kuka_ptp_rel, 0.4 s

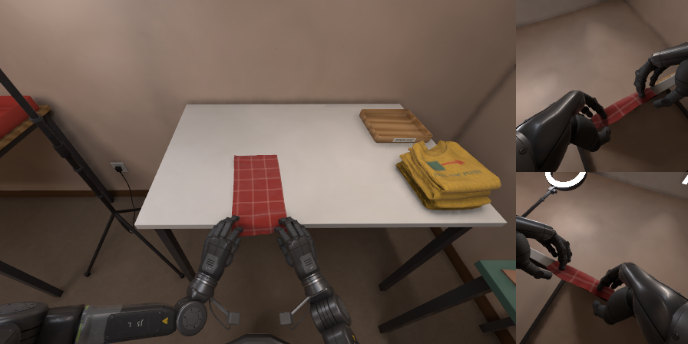R joints -16 0 -10 101 -39 23 41, 420 -63 758, 79 40 -46, 45 12 88, 30, tips 16 30 122, 21 65 124, 5 85 125, -12 89 122, -27 76 109. L joints 34 39 -94 101 -85 -65 130, 420 59 757, 80 -39 -46, -46 11 -88, 33, tips 17 -34 121, 21 -65 124, 4 -98 126, -12 -87 121, -27 -86 109. Torso joints 257. Base. Head 0 42. Camera 108 1 1348, 70 0 -72, 0 -100 0

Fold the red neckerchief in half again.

R: PTP_REL {A1 0.31, A2 0.40, A3 -0.56, A4 0.86, A5 -0.16, A6 -1.24, A7 0.53}
R: GRIP(0.0)
R: SET_thumb({thumb_x -0.9, thumb_y -6.6, thumb_z 2.5})
R: SET_index({index_x 0.2, index_y 2.1, index_z 0.9})
R: SET_middle({middle_x -0.4, middle_y -8.1, middle_z -0.4})
R: SET_ring({ring_x 0.1, ring_y -10.6, ring_z 0.0})
R: SET_little({little_x 0.2, little_y -1.4, little_z 0.0})
L: PTP_REL {A1 0.35, A2 0.21, A3 0.36, A4 0.75, A5 0.63, A6 0.45, A7 -0.64}
L: GRIP(41.7)
L: SET_thumb({thumb_x -3.2, thumb_y 27.1, thumb_z 9.5})
L: SET_index({index_x 0.7, index_y -15.2, index_z 4.6})
L: SET_middle({middle_x 0.0, middle_y 3.7, middle_z -0.9})
L: SET_ring({ring_x 0.0, ring_y 10.5, ring_z 0.0})
L: SET_little({little_x 0.2, little_y 10.7, little_z 0.0})
